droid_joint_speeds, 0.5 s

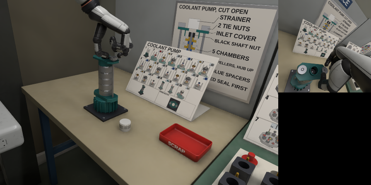R joints 13 -13 124 -28 40 17, 531 -127 251, 0 -1 -100, 87 -48 0, 15, tips 24 41 155, 24 93 157, 9 62 105, -14 57 94, -31 56 84. Torso joints 437. Base. Camera 47 -711 457, 68 61 -41, 69 -72 7

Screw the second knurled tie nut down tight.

[0.28, 0.06, -0.06, 1.10, 0.02, -1.77, 0.90, 0.000, 0.000, 0.000, 0.000, 0.000, 0.000, 0.000, 0.000, 0.000, 0.000, 0.000, 0.000, 0.002, -0.002, 0.001, 0.000, 0.001, 0.000, 0.002]
